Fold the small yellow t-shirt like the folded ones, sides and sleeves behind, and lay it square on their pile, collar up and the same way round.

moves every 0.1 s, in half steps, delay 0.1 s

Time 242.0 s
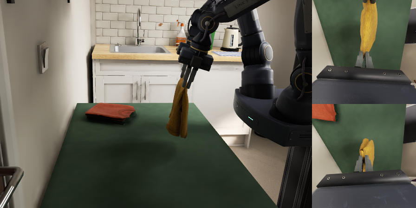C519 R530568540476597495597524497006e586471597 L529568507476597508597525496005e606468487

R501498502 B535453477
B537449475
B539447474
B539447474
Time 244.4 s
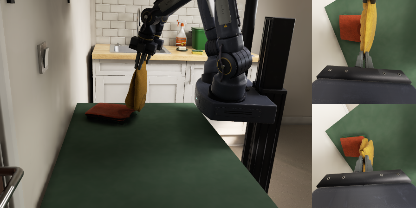C519 R491568608475597498595524479006e556471653 L483568575478597512595524479005e556468541

hold
hold
hold
hold
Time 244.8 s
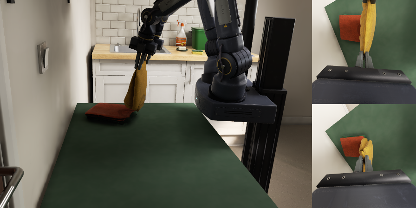C519 R491568608475597498595524479006e556471653 L483568575478597512595524479005e556468541

hold
hold
hold
hold
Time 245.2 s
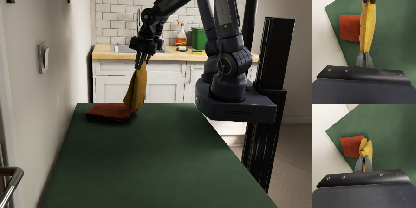C519 R491568608475597498595524479006e556471653 L483568575478597512595524479005e556468541

hold
hold
hold
R512506499499500498500 L513506498499500498500
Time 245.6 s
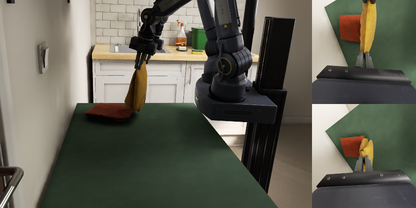C519 R491568608475597498595524479006e556471653 L483568575478597512595524479005e556468541

R522514497 L522514497499500496500
R525520497499500496500 L524520496
R520520498499502496500 L521520495499502496500
R516520498499502496500 L515518497499502496500
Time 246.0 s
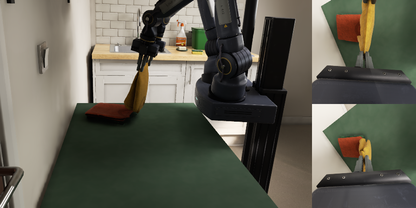C519 R494571608477597498595522480006e556471653 L486571575480597512595522479005e556468541

R512518499499500496500 L512518499499500496500
R506520498 L507520500498500497500
R500520500499500498500 L502522499498500497500
R497522502499500498500 L497522500
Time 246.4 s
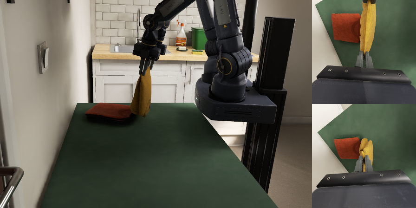C519 R496575607480598497596519479006e554472652 L489575574483598511596519479005e555469542

R494518502499500498500 L494518502500500497500
R492514503 L491514504
R486510505499502498500 L485510503
R479506505 L479506505
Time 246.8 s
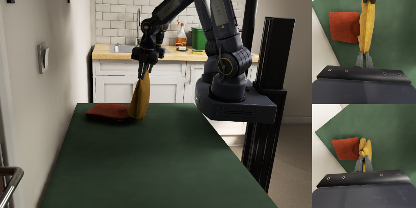C519 R494579608481598497596518479006e550473651 L487579575485598511596517479005e550471544

R473504507 L475504506
R469504507 L469504507
R469504507 L467504509
R469504507 L467504506
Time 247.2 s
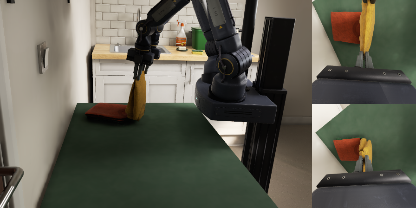C519 R489581609482598496596517479006e547475651 L481581576485598511596517479005e546473547

R470504506 L470504506
R470504506502500499500 L472504505
R471506508 L470506506499502498500
R471506508499500498500 L470508506
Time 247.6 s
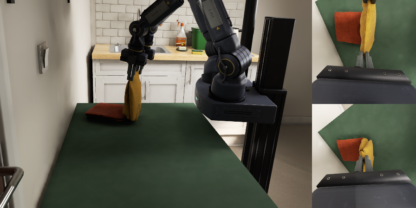C519 R482582610482598497596517479006e542477650 L474582577485598511596517479005e541475549

R471508508 L470508506
R470510506 L471510508500500500500
R470512506 L473512507e474520518
R471514508500500500500 L475514506499500498500
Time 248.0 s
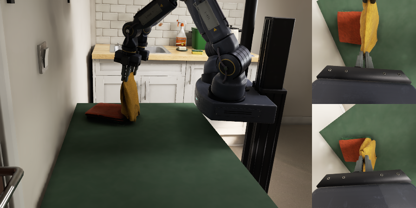C519 R475584612483598496596516479006e537480650 L468584579486598510596516479005e535479551

R473518507500500497500 L473516507
R473520507 L472520505
R473522507 L472522505502500499500
R475524506 L475524506500500497500
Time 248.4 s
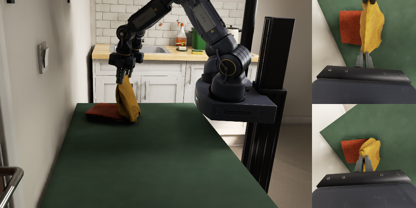C519 R469588613485599497597514479006e532484650 L462588580487599510597515479005e530483554

R475526506499500498500 L475526506
R473528507 L473528507
R473528507 L473528507
R475528506 L473530504
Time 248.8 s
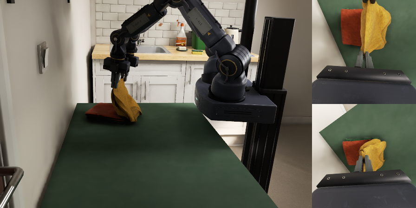C519 R463594614485599496597513479006e526489649 L456593582488599510597514479005e523489556

R473528507500502500500 L473528504499500498500
R473528507499502498500 L472528505
R473528507 L473528507
R475526506 L475526506500502500500
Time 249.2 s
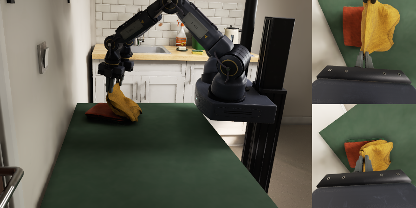C519 R457600616486599496597513479006e521495649 L450600583489599509597512479005e517496558

R475526506500500500500 L475526506
R473526507 L473526507
R473526507 L472526505500500500500
R472526505500500500500 L472526505
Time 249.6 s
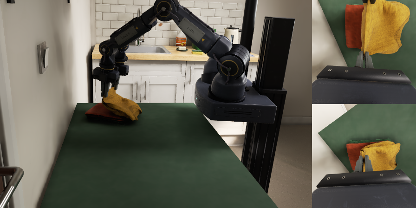C519 R451606617487599496597512479006e516502648 L444606584490599509597512479005e512504560

R472526505 L472528505499500498500
R473528507 L475528506
R473528507500500500500 L475528506
R473528507 L473526507
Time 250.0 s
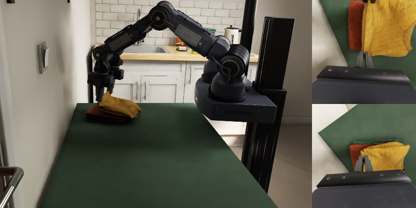C519 R445612618487599496597512479006e511509648 L437612585491599509597511479005e508513561

R473528507499500498500 L472528505
R473528507 L472528505
R473526507 L475526506
R483516504 L485516503500500500500
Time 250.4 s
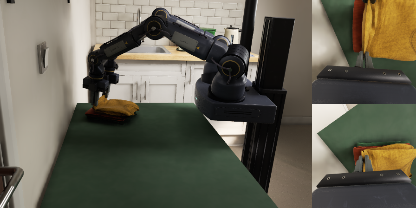C519 R438618620488599495597510479006e507518647 L431618587491599509597511479005e504522562

L496506501
hold
hold
hold
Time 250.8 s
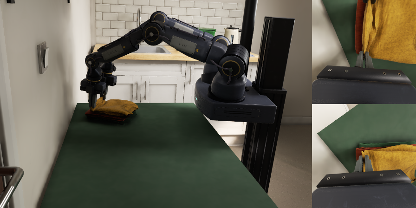C519 R436620620488599495597511479006e506521647 L429620587491599509597511479005e502527563

R500500500 L500500500
R497502500501500502500 L497500500
R496502501 L497502500501502502500
R496502501502502503500 L494502499
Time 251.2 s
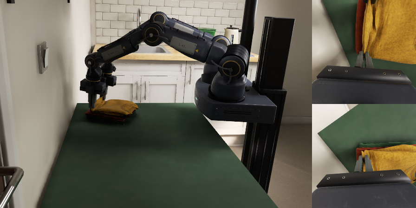C519 R435621620488599495597511479006e506522647 L428621588491599509597511479005e502528563

R496502501 L494504499502500503500
R496504501502500503500 L496504501
R496504501 L497502500500500503500
R496502501500500503500 L497502500
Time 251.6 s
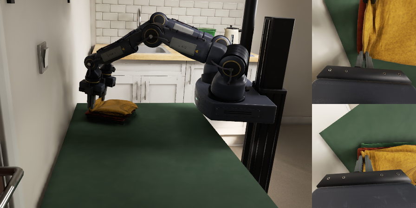C519 R434622620486599497597513479006e505522646 L427622588489599510597513479005e502529562

R498502501
hold
hold
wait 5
R500500500501500502505 L502500499501500504510
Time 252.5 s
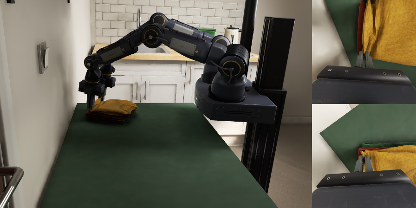C519 R434622620485599496597514479006e505523646 L427622588489599510597513479005e502530562

R500500500502500503507 L499500498501500504508
R500500500 L499498498501500504500
R498498501501500504512 L497498500501500504513
R498498501502500506500 L498498501502500506500
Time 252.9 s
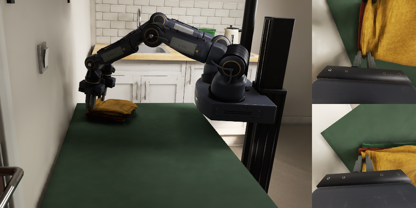C519 R433622621484599497597515479017e505522646 L426622587486598510597516479015e502529562

R497496500503500508504 L498498501502500506507
R496496501501500509500 L498498501500500507500
R494496502500500507500 L494496502501500509500
R494498502501500509500 L494496502501500509500
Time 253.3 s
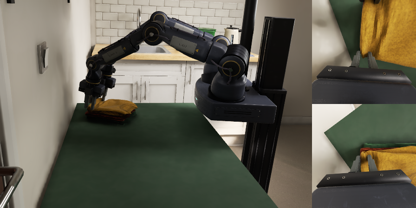C519 R432622621479598498596520479022e506521645 L425622588482598511596520479022e502527562

R491498501502500510500 L491496501502500510500
R491496501502500510500 L491496501502500510500e502498506
R490494502502500510500 L490494502502500510500
R491494501502500510500 L492494503502500510500
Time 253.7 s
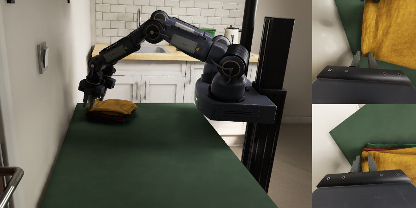C519 R430622621472596499594527479022e506519644 L423621588475596513594527480022e503525562

R491494501502500510500 L492494503502500510500
R494490502501500509500 L494490502502500510500
R494486502501500509500 L494486502501500509500
R496480501501500509500 L496480501501500509500
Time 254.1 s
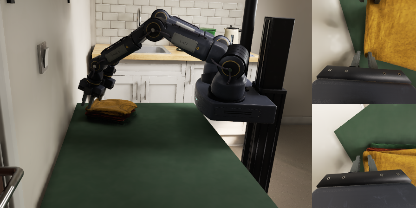C519 R428620622466594501592534480022e507518643 L421620589468594514592534480022e504523563

R500476500502500506505 L499478498502500506505
R506472501501500502500 L505472497500500500500
R511466502499500496509 L511466495499500496509
R518462502500500493500 L516460491498500494500
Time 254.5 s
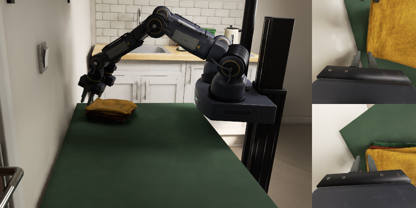C519 R428615622463593501591537480022e509514642 L421615589466593515591537480028e505519562

R522460504500500493510 L518458487498500494505
R527458503497500492500 L522458487499500491500
R528460505496500491508 L526460484498500490508
R532464504498500490500 L528464485498500490500
